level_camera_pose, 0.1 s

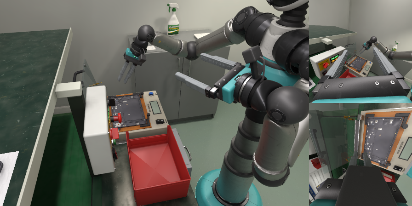R -144 507 848, -48 87 -12, 85 50 17, 18. L 96 256 488, -62 7 78, 74 -27 62, 80. Camera 745, 0 60 80, 100 0 0
R464627462452587488585550517018 L524564372438507578574473562080

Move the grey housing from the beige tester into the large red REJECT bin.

R472637465463593491591538519018
